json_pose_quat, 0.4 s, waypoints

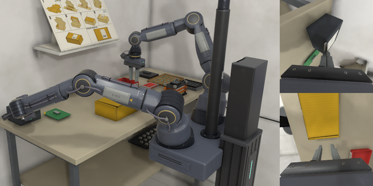R 530 -149 1010, 3 0 -100, 100 3 3, 28. L 731 377 949, 65 -66 -37, 50 0 87, 0. Base. Camera -617 1252 1604, 58 -74 -35, -78 -62 2
{"right": {"position": [0.530, -0.149, 1.010], "rotation": [0.011, 0.698, 0.716, 0.012], "gripper": 0.028}, "left": {"position": [0.731, 0.377, 0.949], "rotation": [0.549, 0.696, 0.448, 0.115], "gripper": 0.000}, "base": [0.000, 0.000, 0.000]}

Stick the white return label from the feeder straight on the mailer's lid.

{"left": {"position": [0.665, 0.362, 0.996], "rotation": [0.551, 0.695, 0.446, 0.121]}}
